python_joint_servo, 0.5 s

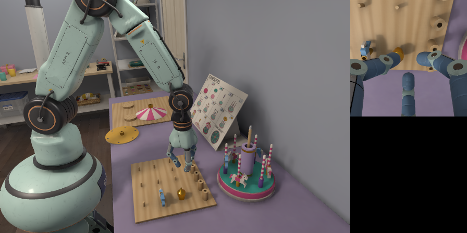R joints 17 23 123 5 29 9, 378 -118 128, 0 1 -100, 86 -50 0, 26, tips 0 -21 147, 19 10 147, -18 10 147. Torso joints 304. Base. Camera 198 -738 616, 22 88 -42, 96 -27 -5
arm.servo_j([0.302, 0.399, 2.147, 0.081, 0.502, 0.158])
arm.gripper.move(0.026)
arm.move_thumb(0.000, -0.021, 0.147)
arm.move_index(0.019, 0.010, 0.147)
arm.move_middle(-0.018, 0.010, 0.147)
torso.move(0.304)
base.move(0.000, 0.000, 0.000)

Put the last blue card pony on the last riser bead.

arm.servo_j([0.453, 0.390, 2.379, 0.155, 0.289, -0.529])
arm.move_thumb(0.000, -0.022, 0.147)
